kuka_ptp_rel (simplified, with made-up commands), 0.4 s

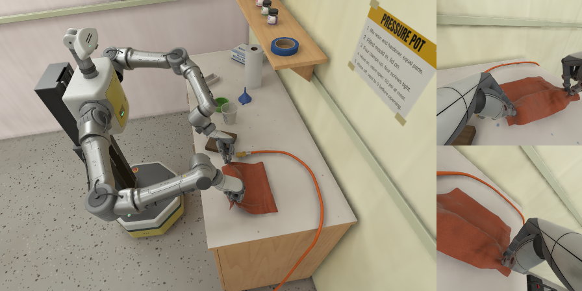R joints 30 83 -20 89 -115 63 -160, 629 -559 72, 2 -16 -99, 99 -16 5, 0, tips 17 40 135, 18 54 135, 7 49 67, -11 46 60. L joints 101 3 -85 60 -119 44 -75, 620 -363 74, -1 -57 -82, -100 6 -3, 0, tips 18 -47 135, 17 -60 137, 7 -48 68, -11 -47 60. Torso joints 680. Camera 572 -1055 984, 1 65 -76, 99 -10 -7

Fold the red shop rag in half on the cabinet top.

R: PTP_REL {A1 -9.43, A2 4.79, A3 1.48, A4 5.32, A5 2.44, A6 -5.20, A7 3.39}
R: GRIP(0.1)
L: PTP_REL {A1 -0.45, A2 -0.90, A3 -1.57, A4 6.39, A5 -3.66, A6 3.28, A7 8.69}
L: SET_thumb({thumb_x -2.4, thumb_y 16.7, thumb_z 10.8})
L: SET_index({index_x -3.5, index_y -15.1, index_z 11.5})
L: SET_middle({middle_x 0.0, middle_y -1.0, middle_z -1.1})
